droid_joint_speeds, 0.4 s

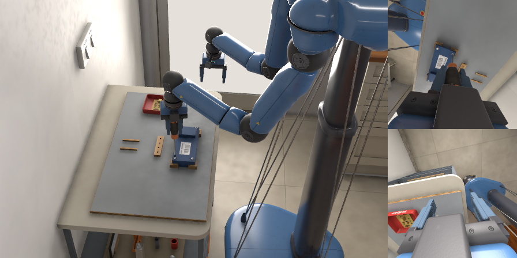R joints 46 -4 100 0 -96 49, 312 -453 102, 0 0 -100, -100 8 0, 86. L joints -31 15 93 0 -108 127, 463 -11 194, 0 0 -100, 99 10 0, 33. Torso joints 829. Base. Camera 376 1392 1468, 1 -74 -67, -100 -1 0

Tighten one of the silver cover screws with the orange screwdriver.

[0.00, 0.00, -0.01, 0.00, 0.00, 0.00, 0.08, 0.00, 0.00, -0.06, 0.00, 0.05, 0.34, 1.00, 0.000, 0.000, 0.000, 0.000]
